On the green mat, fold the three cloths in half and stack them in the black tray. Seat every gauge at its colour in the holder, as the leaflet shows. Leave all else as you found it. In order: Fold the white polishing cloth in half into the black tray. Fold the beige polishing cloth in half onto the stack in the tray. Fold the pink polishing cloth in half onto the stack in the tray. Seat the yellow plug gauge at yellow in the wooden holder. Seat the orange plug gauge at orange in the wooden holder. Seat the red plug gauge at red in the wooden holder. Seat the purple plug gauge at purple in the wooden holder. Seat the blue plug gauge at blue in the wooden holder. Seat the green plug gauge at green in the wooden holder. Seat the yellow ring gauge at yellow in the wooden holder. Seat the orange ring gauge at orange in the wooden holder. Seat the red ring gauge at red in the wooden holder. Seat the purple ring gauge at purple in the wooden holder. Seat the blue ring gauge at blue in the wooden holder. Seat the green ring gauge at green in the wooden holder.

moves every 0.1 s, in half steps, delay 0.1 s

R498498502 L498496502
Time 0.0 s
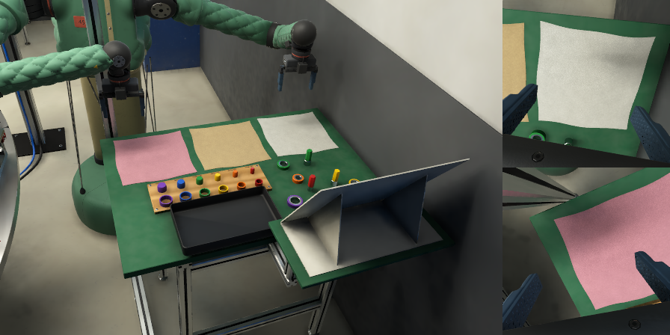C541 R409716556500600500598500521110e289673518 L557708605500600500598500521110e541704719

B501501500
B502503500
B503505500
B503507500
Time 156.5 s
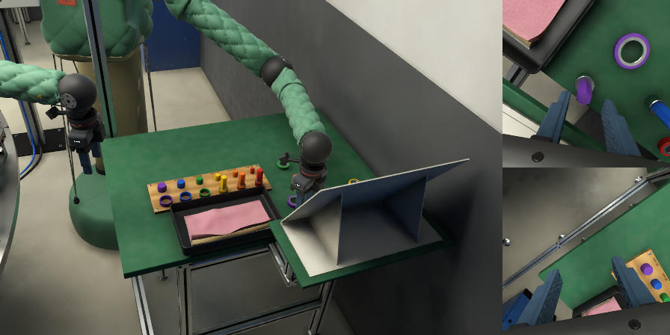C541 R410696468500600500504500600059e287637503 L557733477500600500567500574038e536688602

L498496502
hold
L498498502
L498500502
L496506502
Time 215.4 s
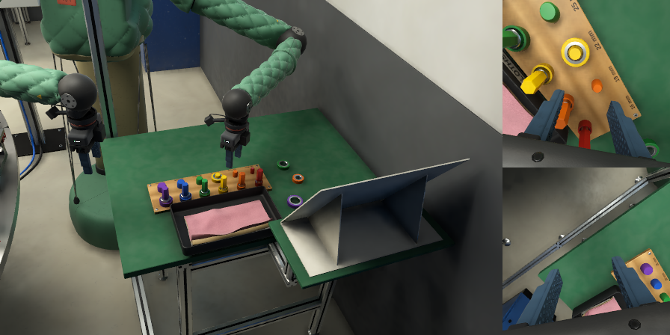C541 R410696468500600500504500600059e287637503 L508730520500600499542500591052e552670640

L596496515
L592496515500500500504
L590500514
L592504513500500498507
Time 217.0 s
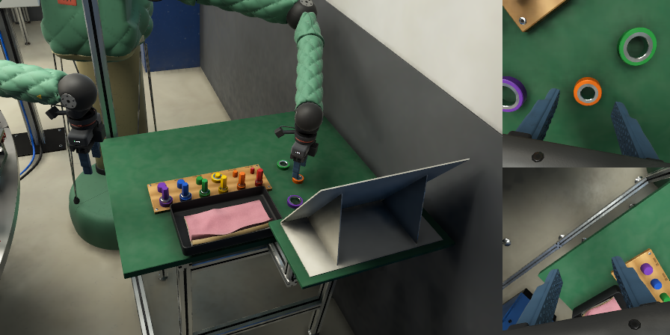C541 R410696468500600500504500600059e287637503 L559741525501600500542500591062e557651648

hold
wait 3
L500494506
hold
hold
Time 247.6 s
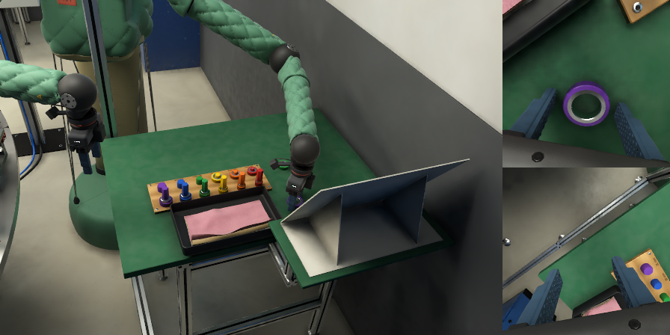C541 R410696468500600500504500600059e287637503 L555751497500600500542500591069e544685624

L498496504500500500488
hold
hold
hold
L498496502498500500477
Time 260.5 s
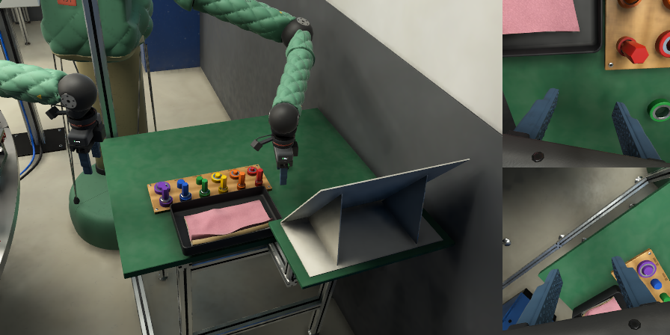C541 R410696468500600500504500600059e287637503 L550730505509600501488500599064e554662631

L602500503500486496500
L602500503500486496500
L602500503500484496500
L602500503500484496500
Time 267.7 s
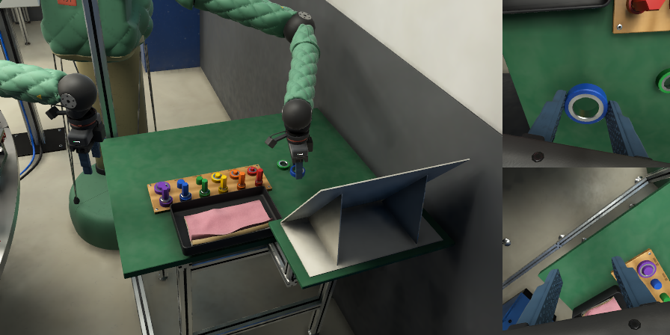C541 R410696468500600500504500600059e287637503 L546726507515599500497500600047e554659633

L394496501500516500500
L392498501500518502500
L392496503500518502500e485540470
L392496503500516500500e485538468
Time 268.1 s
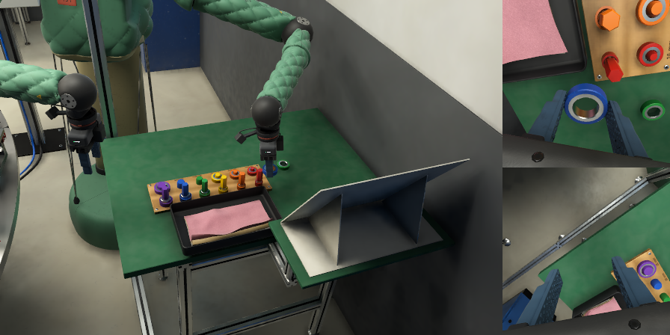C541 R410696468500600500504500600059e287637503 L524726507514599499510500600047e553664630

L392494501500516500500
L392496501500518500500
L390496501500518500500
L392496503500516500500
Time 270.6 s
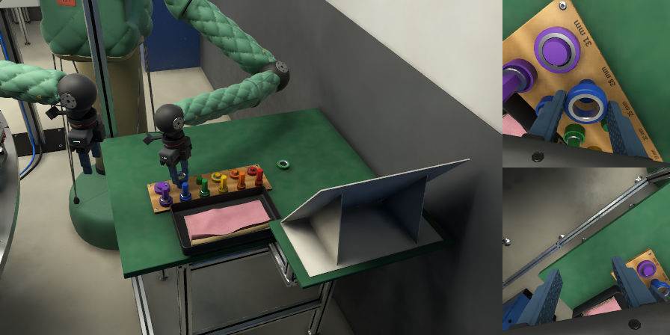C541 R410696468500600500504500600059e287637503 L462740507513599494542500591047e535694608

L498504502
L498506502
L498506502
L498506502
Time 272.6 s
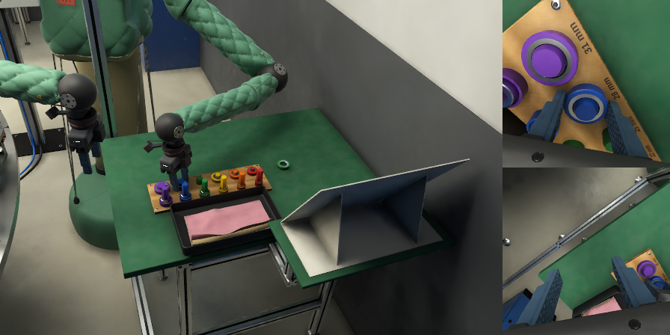C541 R410697468500600500504500600059e287637503 L462747507513599494542500591047e534697609

hold
hold
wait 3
L498496500500500500510
hold
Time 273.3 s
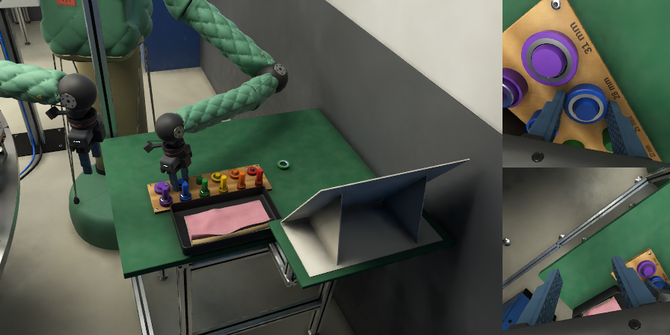C541 R410696468500600500504500600059e287637503 L462747507513599494542500591047e534697609

L498494502500500500508
L498490502
L498480502
L498468502
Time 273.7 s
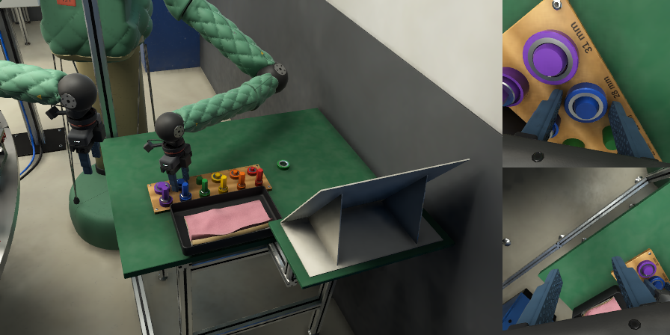C541 R410696468500600500504500600059e287637503 L462746507513599494542500591055e534697609

L500454502
L500446502
L498444502
L496446502
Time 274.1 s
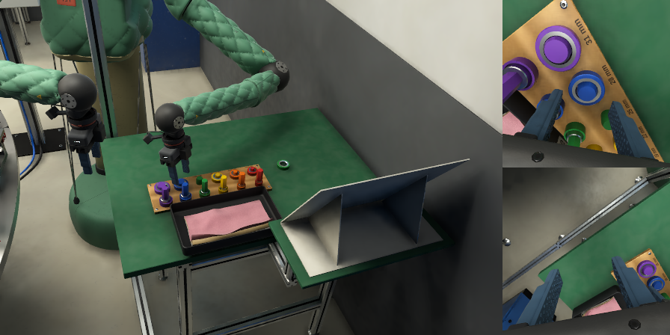C541 R410696468500600500504500600059e287637503 L462735507513599494542500591055e535694607

L498452500
L498464502
L498478502
hold
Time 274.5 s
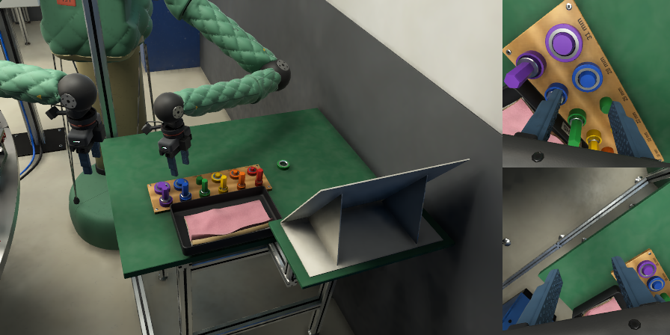C541 R410696468500600500504500600059e287637503 L462729507512599494542500591055e535692606

hold
hold
L506496506
L514496510
L530496517500500502500
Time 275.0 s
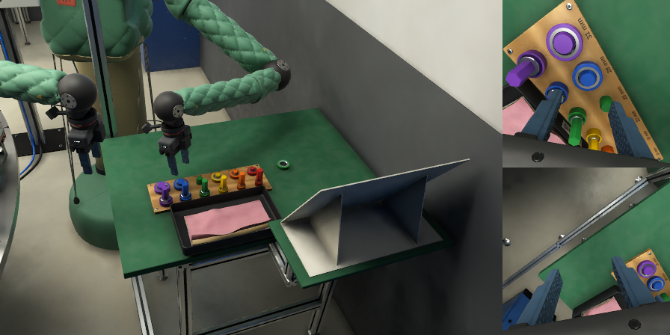C541 R410696468501600500504500600059e287637503 L463729508513599494542500591055e536691607

L547498523500500504503
L565498532502500504500
L579498538502500504500e542442559
L585498542502500506500
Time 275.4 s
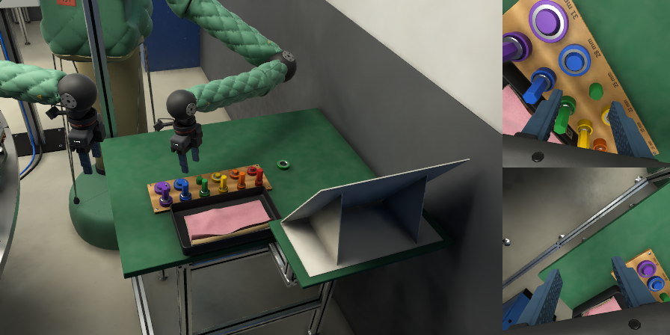C541 R410696468501600500504500600059e287637503 L474729513510599495542500591058e544682618

L585498542502500506500
L587498542504500506500
L589498542504500506503
L589498542504500506500
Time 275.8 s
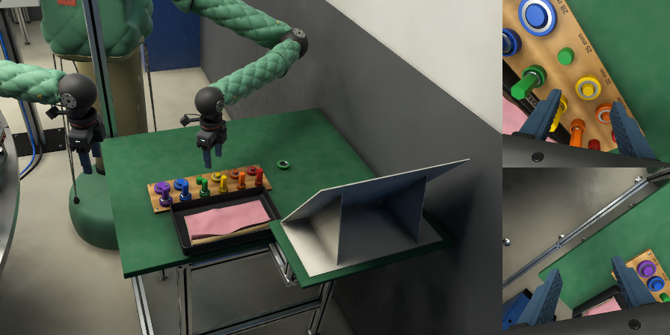C541 R410696468501600500504500600059e287637503 L494730522505600498542500591061e553665633

L589498544502500506500
L587500542502500506500
L587500540502500504503
L587504538
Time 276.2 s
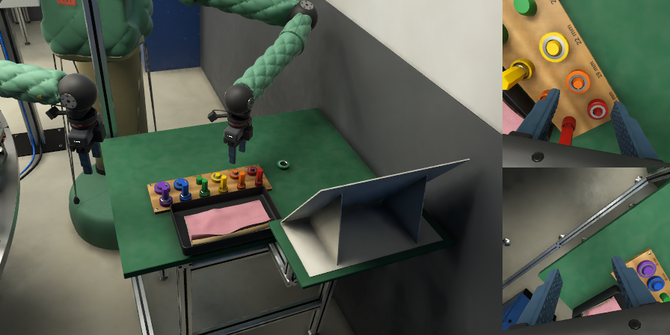C541 R410696468501600500504500600059e287637503 L510730529502600499542500591064e558643644

L591506538500498502500
L587510538
L583512534500500500503
L573516530
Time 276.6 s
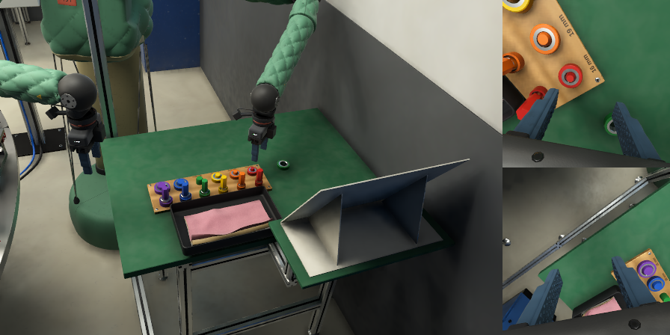C541 R410696468501600500504500600059e287637503 L528733536500600500541500591067e559624649

L565518528
L555520527
L545518523
L534516517
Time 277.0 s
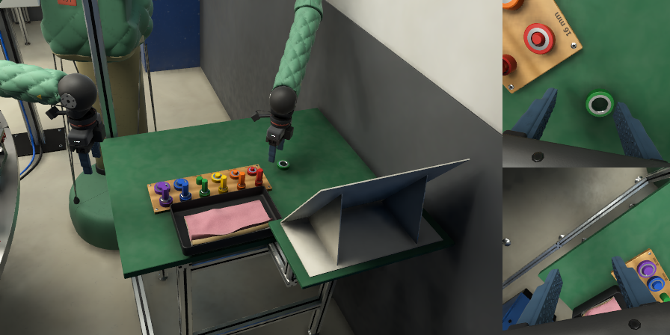C541 R410696468500600500504500600059e287637503 L543738541500600500542500591067e558617650

L526512513
L518508510
L510502508
hold
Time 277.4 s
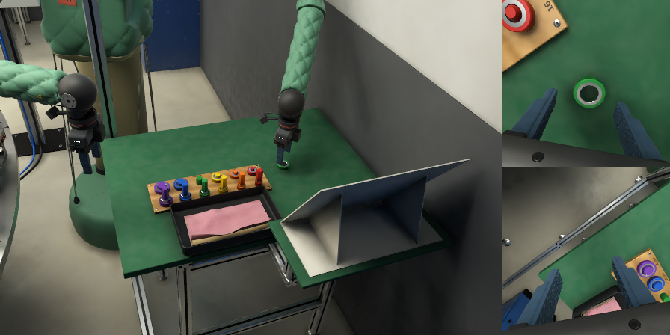C541 R410696468500600500504500600059e287637503 L547740543500600500542500591067e558616650

hold
L498496502
hold
L498498502
L498500502
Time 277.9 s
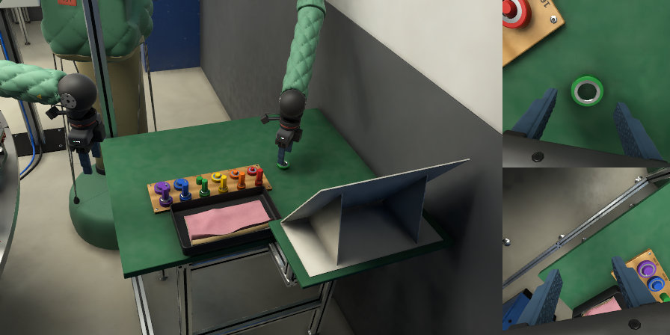C541 R410696468500600500504500600059e287637503 L547741543501600500542500591067e558616650

L498504502
L500512504
L500518504500500502500
L500522504
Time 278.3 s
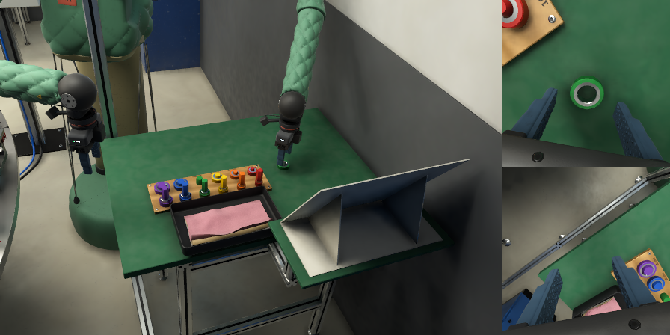C541 R410696468500600500504500600059e287637503 L548744543500600500542500591067e558618650

L498522502
L498520502
L498518502500500500495
L498514502
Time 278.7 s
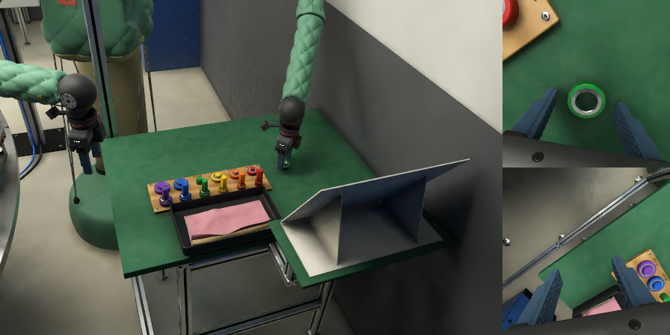C541 R410696468500600500504500600059e287637503 L548749543499600500542500591067e559623649

L498510502
L498504502
L498500502
hold
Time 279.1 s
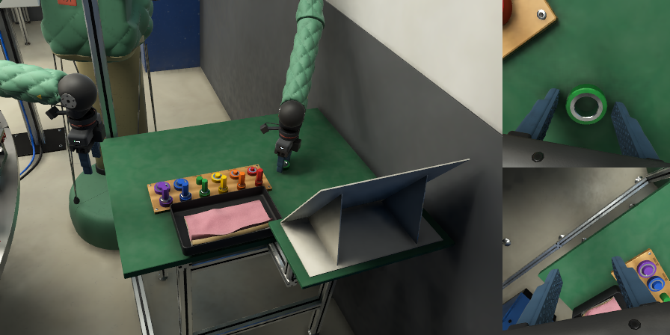C541 R410696468500600500504500600059e287637503 L547751543499600500542500591062e559624649

L498496502500500498489
hold
hold
hold
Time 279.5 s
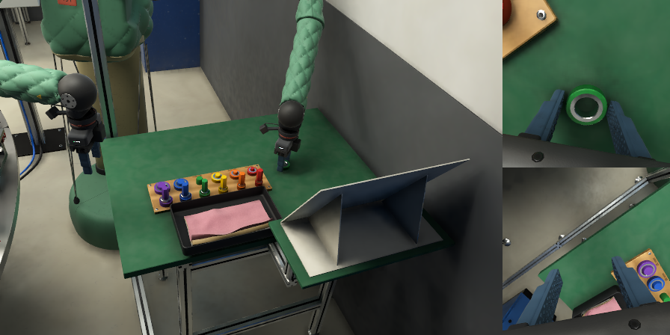C541 R410696468500600500504500600059e287637503 L547751543500600500542500591051e559625649

L500498502500500500480
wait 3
L498498502500500500490
hold
hold
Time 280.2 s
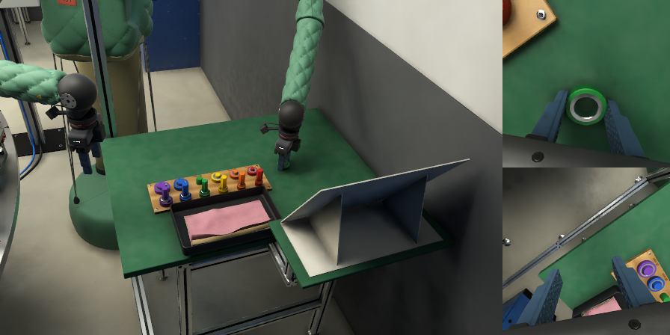C541 R410696468500600500504500600059e287637503 L547751543500600500542500591043e559625649

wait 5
L498492502
L498488502
L498478502
L498468502
L492456498
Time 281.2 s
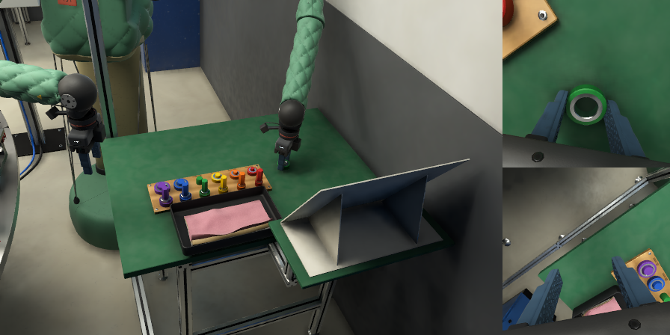C541 R410696468500600500504500600059e287637503 L547749543500600500542500591043e558622649

L482450494
L470446491
L462446485
L451444481
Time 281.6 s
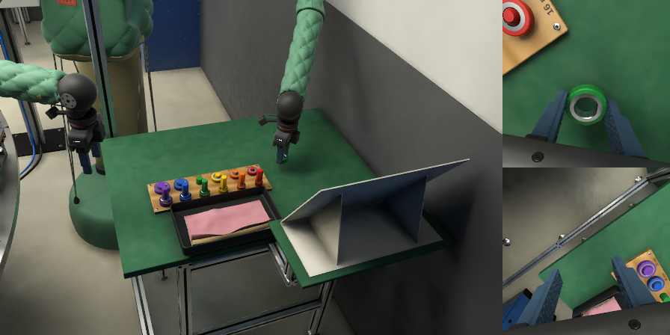C541 R409696468501600500504500600059e287637503 L542738541500600500542500591043e558618650

L443446478
L435450474
L427460472
L421470468
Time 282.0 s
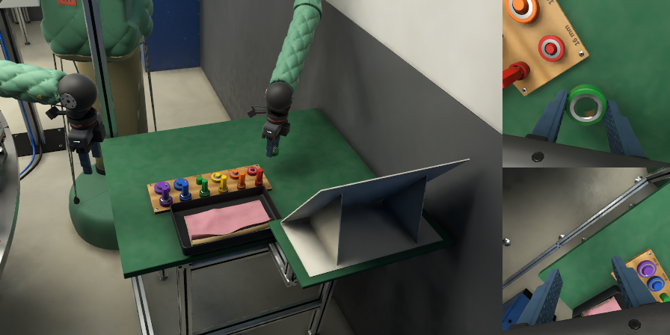C541 R409696468500600500504500600059e287637503 L530729536500600500542500591043e559623649

L417480466
L411488464
L409494462
L407496463
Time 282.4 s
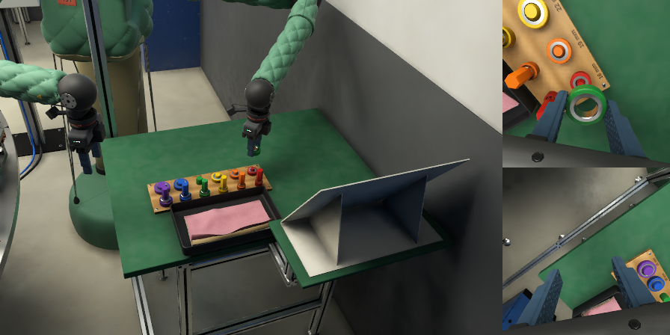C541 R410696468500600500504500600059e287637503 L515726529500600500542500591043e558643643

L405496463e474626437
L405496463
L405496461
L411498464
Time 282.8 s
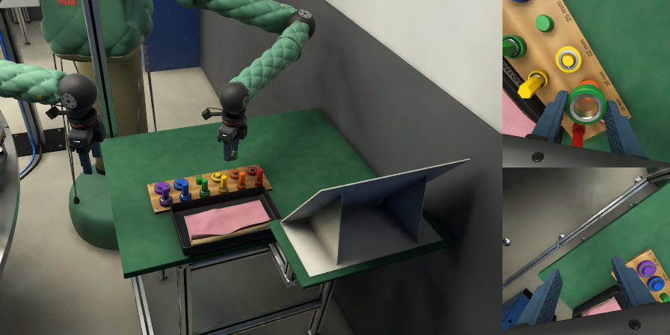C541 R410696468500600500504500600059e287637503 L496726521500600500542500591043e553665632

L417502468
L429508474
L445512477
L464520487
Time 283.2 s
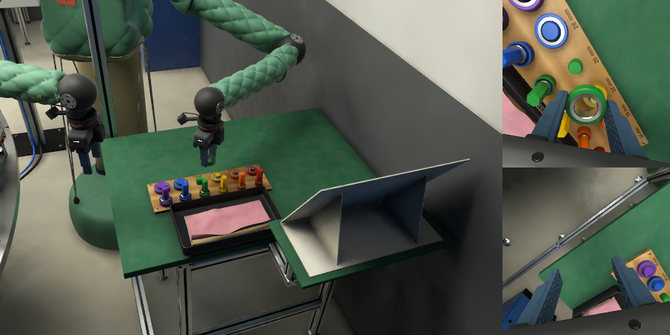C541 R410696468500600500504500600059e287637503 L480728515500600500542500591043e546679621

L478528495
L488532498
L496532500
L498532502
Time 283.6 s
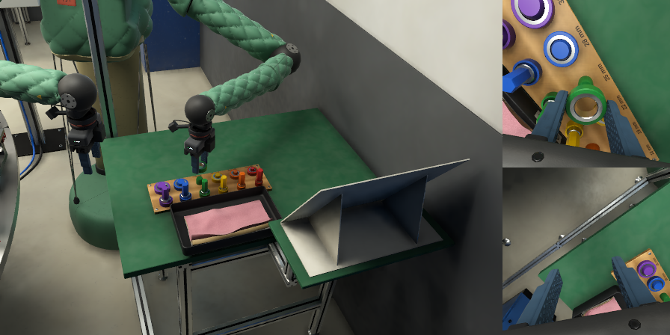C541 R410696468500600500504500600059e287637503 L476734513500600500542500591043e544684620

L498526502
L498516500
L498508500
hold
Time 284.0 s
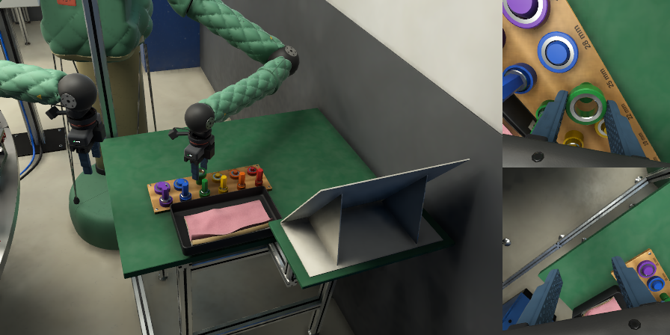C541 R409696468500600500504500600059e287637503 L476740513500600500542500591043e543685620

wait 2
L498496502
L498500502
L498502504
L498504504
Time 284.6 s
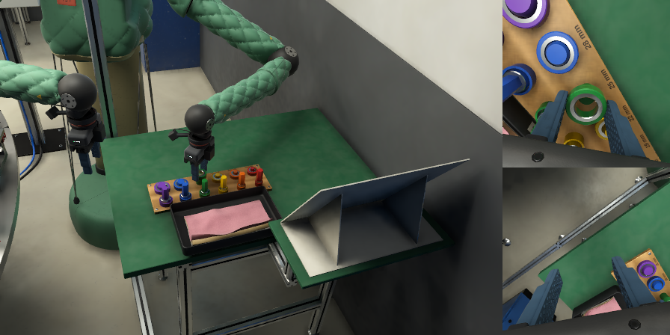C541 R410696468500600500504500600059e287637503 L476741513500600500542500591043e543686620

L498504502
L498506502
L498506502
L498506502
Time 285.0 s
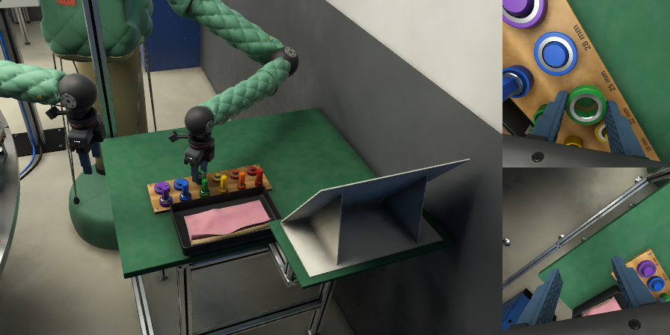C541 R410696468500600500504500600059e287637503 L476743513500600500542500591043e543686620

L498506502
L500506502
L500506502
L498506502
